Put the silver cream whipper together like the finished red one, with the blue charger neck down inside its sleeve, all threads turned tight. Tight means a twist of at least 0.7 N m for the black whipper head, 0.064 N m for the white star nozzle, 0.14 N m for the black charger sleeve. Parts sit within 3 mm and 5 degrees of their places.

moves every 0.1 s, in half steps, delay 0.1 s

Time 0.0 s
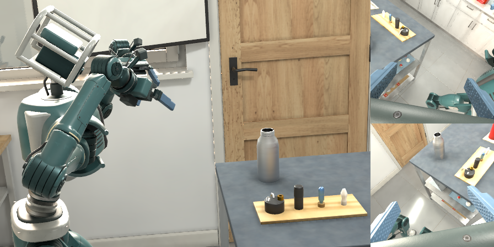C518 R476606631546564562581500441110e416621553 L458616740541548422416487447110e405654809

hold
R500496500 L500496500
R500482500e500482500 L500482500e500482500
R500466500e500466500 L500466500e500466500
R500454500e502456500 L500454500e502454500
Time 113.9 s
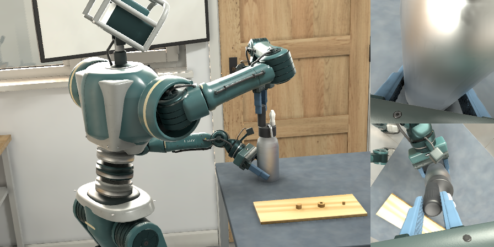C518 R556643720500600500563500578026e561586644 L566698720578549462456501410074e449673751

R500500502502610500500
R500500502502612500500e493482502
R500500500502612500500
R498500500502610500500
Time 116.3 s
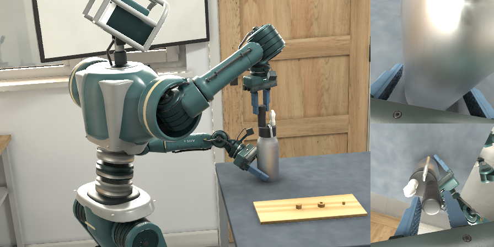C518 R556644720500600500418500442036e554570646 L566698720578549462456501410092e449673751

R501446494504500499506 L460474521500500500506
R504452474526500494500e499476419 L446464526
R509472453552500490507 L441458529
R511488439567500488500 L442454527
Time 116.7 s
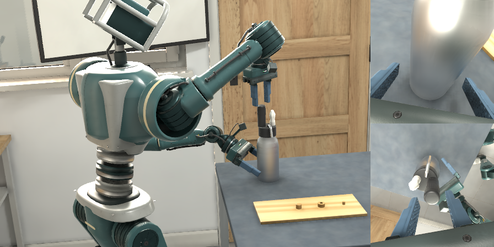C518 R557636719501600504418503442042e553566638 L560694723579549462456501410104e441673755

R511496439571500487507 L447456524
R505498446569498488500e494596322 L455462522
R502496449564498489503e485628344 L462468520
R505494456554500491500e473628374 L470474515
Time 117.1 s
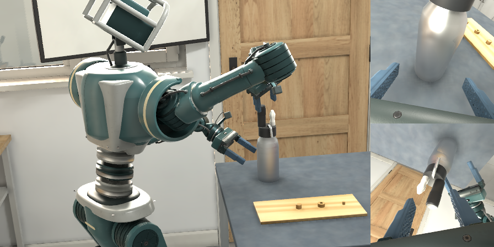C518 R559633705510582557421541455057e554578599 L547683729579549462456501410104e431672762

R507494465539500491500e466598411 L476478513
R505498481520500495500 L486488507
R501500494506500499500
L502500500
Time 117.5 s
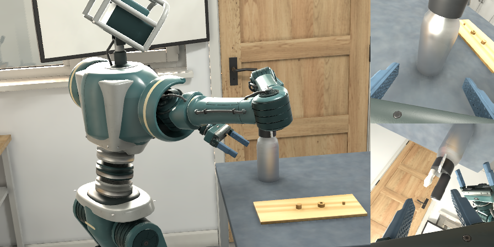C518 R560632698515560579424557470060e548599579 L542679731579549462456501410104e426670765

L502500500
hold
hold
hold
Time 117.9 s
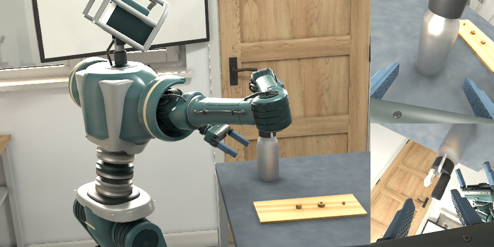C518 R560632698514560579423557470060e548599579 L542679732579549462456501410104e427670765

hold
hold
hold
hold
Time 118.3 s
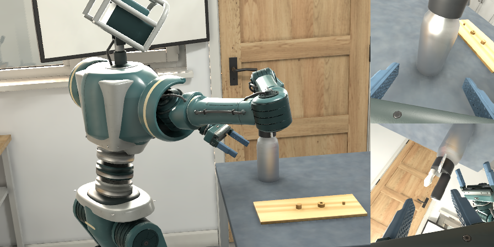C518 R560632698514560579423557470060e548599579 L542679732579549462456501410104e427670765

hold
hold
hold
hold
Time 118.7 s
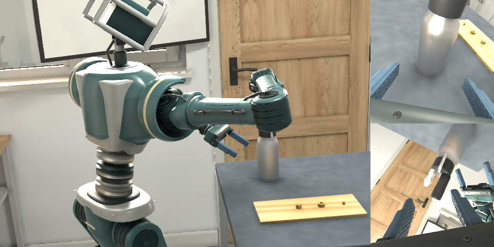C518 R560632698514560579423557470060e548599579 L542679732579549462456501410104e427670765

done
